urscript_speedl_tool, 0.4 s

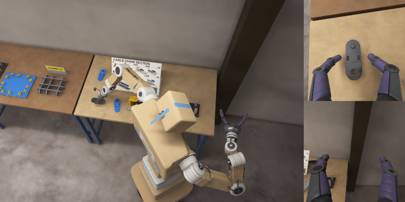R 476 1365 689, 24 7 97, 97 -8 -23, 126, tips 0 -74 146, 0 74 147. L -488 1850 1085, -53 84 15, 28 0 96, 68, tips 0 43 146, 0 -42 147. Base. Camera 1895, -1 87 50, 100 1 0

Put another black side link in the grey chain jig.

speedl(in_tool([0.000, 0.000, 0.000, 0.00, 0.00, 0.00]), a=5) # right
rq_move(0) # right
set_thumb([0.000, 0.000, 0.000]) # right
set_index([0.000, 0.000, 0.000]) # right
speedl(in_tool([0.000, 0.001, 0.006, 0.00, 0.00, 0.00]), a=5) # left
rq_move(117) # left
set_thumb([0.000, 0.000, 0.000]) # left
set_index([0.000, 0.000, 0.000]) # left
set_base([0.000, 0.000, 0.000])
